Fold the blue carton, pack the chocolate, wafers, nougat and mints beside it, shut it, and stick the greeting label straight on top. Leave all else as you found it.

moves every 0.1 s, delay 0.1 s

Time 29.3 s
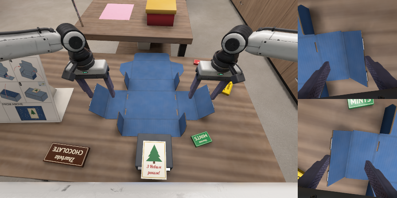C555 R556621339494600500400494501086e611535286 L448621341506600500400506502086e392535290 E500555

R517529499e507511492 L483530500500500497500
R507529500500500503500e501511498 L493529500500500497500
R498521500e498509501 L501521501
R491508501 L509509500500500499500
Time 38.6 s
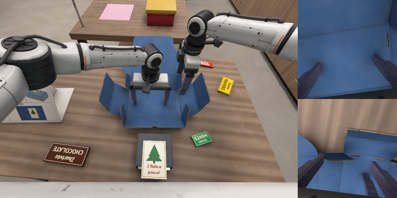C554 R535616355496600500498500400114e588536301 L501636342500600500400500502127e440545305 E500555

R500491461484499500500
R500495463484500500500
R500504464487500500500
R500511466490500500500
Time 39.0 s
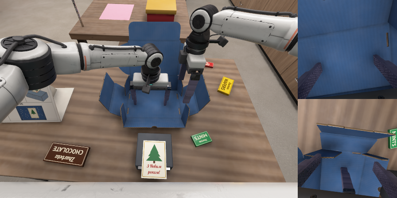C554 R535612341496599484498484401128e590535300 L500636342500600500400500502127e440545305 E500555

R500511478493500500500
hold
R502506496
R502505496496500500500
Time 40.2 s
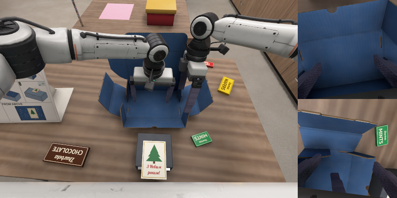C555 R534613332495597477499477403128e593536298 L502621334497600508400497501128e435533306 E500555

L510488455511500498500
L509490455510499498500
L505496458501499499500
L499503462491500500500
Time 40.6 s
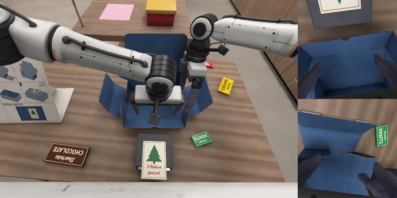C555 R534615332495597477499477403128e593537299 L506617315500597523400500501128e435529306 E500555

Re498503501 L496512467485500500500e495510500
L495520473485500500500
L497534483490500500500
L499542495498500500500
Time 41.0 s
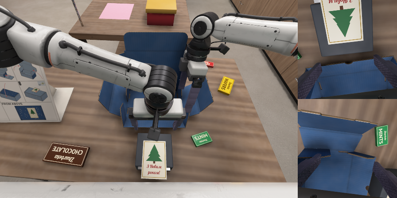C555 R534613332496597477499477403128e593535299 L505620303500600507400500501128e433532306 E500555

L500530505507500500500
L500510512515500500500
L500498515518500500500e511490501
L501494517517500500500
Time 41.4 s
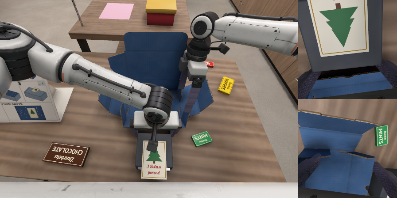C555 R534613332496597477499477403128e593535298 L504632303500599515400500500128e435538305 E500555

L501488524511500500500
R502506499497500499472 L500483529
R502509508498500499500 L500480528
R503512516499499500460 L500481522
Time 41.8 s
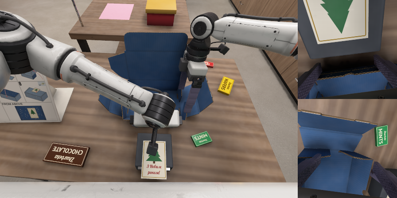C555 R534614332496597477499477403127e593536299 L505627312500595531400500501128e437534306 E500555

R503516517502499500460 L500489513
R503517514505500499460 L501496506
R503517508509500499460
R502516502511500499469
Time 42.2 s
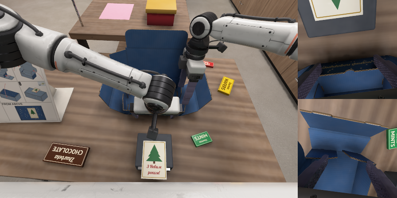C555 R535616340496599486500486401086e592536299 L505622318500595530400499501128e435531306 E500555

R502513499506500499500
hold
hold
R502511497499500500500
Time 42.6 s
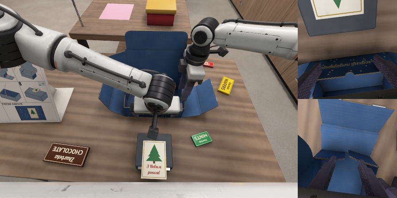C555 R535618342496600497499497400054e595536298 L505622318500595531400500500128e435531306 E500555

hold
hold
hold
hold
L482494491500500500460e484490498
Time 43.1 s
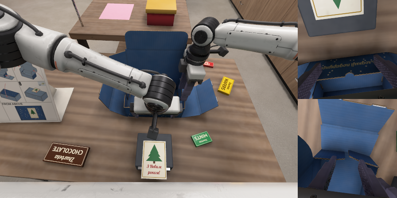C555 R535618342496600497499497400054e595536298 L505622318500595531400500500128e435531306 E500555

Re500504500 L463488482500500500460e466484496
L453487485498500500460e454485492
R501511497 L451489493496500500460e448487487
L449492498495500500470e447490482
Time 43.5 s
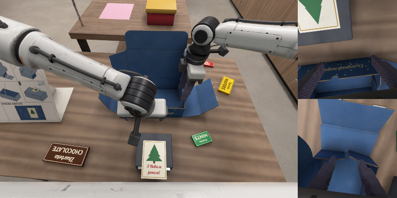C554 R535618342496600497499497400054e595536298 L489617313501596529400500501094e417524302 E500555

L449493502495501501500e447490478
L449493503494501501500e449491473
L449494502494500501500e451494469
L449493503494500501500e455495466
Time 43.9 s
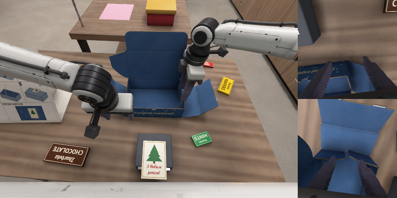C554 R535618342496600497499497400054e595536298 L469615313501597523400500502075e399522294 E500555

L449493504495501501500e460497464
L449493504495501501500e463499462
L451494508495500501500e469502465
L463495522499500501500e483501479
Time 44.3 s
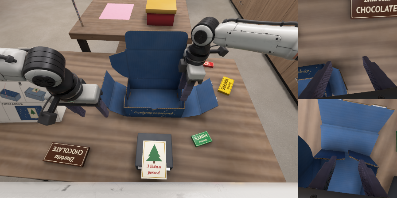C555 R535618342496600497499497400054e595536298 L447611314501599515400501503075e380520278 E500555

L478497537505501501500e497499495
L494499548509500501500
L505499549510500500500
L517496531507500500500
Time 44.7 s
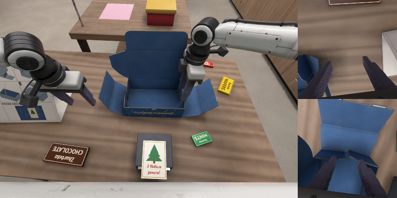C555 R535618342496600497499497400054e595536298 L436610328501598520400500503075e377521274 E500555

L525492510
L529490501
L530491499e519490517
L534491499
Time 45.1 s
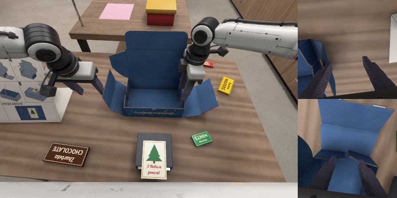C555 R535618342496600497499497400054e595536298 L445607335501597526400500503075e383520281 E500555

L538492499
L540496499
L538501499
L533507499e526499517
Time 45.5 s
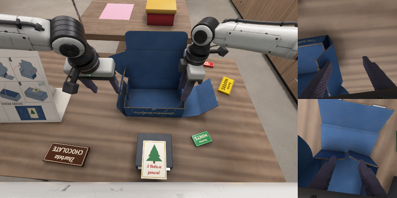C555 R535618342496600497499497400054e595536298 L463603335500596526400500503075e398516292 E500555

L527513499
L523521500
L519528500
L514528500
